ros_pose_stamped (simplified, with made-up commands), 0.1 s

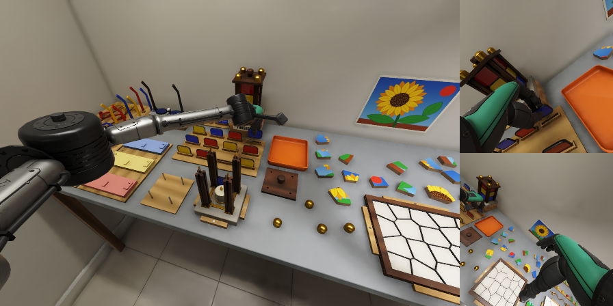R 409 -364 418, 1 0 -100, 100 -1 1, 96, tips 15 -12 123, 21 106 124, 4 106 125, -13 107 122, -28 104 102. L 707 12 71, 26 -4 -97, -95 18 -26, 0, tips 15 -39 124, 24 -54 125, 6 -54 125, -10 -41 58, -21 -40 53. Base. Head 9 33. Camera 161 13 462, 72 13 -68, 15 -99 -3
right_pose: {position: {x: 0.4085, y: -0.3643, z: 0.4178}, orientation: {x: 0.710, y: 0.704, z: 0.003, w: 0.002}}
right_gripper: {position: 0.0960}
right_thumb: {thumb_x: 0.0149, thumb_y: -0.0120, thumb_z: 0.1231}
right_index: {index_x: 0.0211, index_y: 0.1057, index_z: 0.1242}
right_middle: {middle_x: 0.0039, middle_y: 0.1063, middle_z: 0.1253}
right_ring: {ring_x: -0.0125, ring_y: 0.1067, ring_z: 0.1216}
right_little: {little_x: -0.0281, little_y: 0.1044, little_z: 0.1022}
left_pose: {position: {x: 0.7073, y: 0.0124, z: 0.0712}, orientation: {x: -0.631, y: 0.764, z: -0.099, w: 0.086}}
left_gripper: {position: 0.0000}
left_thumb: {thumb_x: 0.0151, thumb_y: -0.0390, thumb_z: 0.1241}
left_index: {index_x: 0.0237, index_y: -0.0536, index_z: 0.1249}
left_middle: {middle_x: 0.0058, middle_y: -0.0539, middle_z: 0.1247}
left_ring: {ring_x: -0.0100, ring_y: -0.0407, ring_z: 0.0577}
left_little: {little_x: -0.0212, little_y: -0.0398, little_z: 0.0526}
base: {forward: 0.0000, left: 0.0000, turn_left: 0.000}
head: {pan: 0.151, tilt: 0.581}

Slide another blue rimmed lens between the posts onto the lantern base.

right_pose: {position: {x: 0.4082, y: -0.3638, z: 0.4179}, orientation: {x: 0.710, y: 0.704, z: 0.002, w: 0.002}}
left_pose: {position: {x: 0.6750, y: 0.0096, z: 0.1036}, orientation: {x: -0.532, y: 0.840, z: -0.088, w: 0.061}}
left_thumb: {thumb_x: 0.0164, thumb_y: -0.0495, thumb_z: 0.1205}
left_index: {index_x: 0.0222, index_y: -0.0487, index_z: 0.1227}
left_middle: {middle_x: 0.0060, middle_y: -0.0496, middle_z: 0.1226}
left_ring: {ring_x: -0.0102, ring_y: -0.0414, ring_z: 0.0565}
left_little: {little_x: -0.0209, little_y: -0.0402, little_z: 0.0521}
base: {forward: 0.0002, left: -0.0001, turn_left: 0.000}
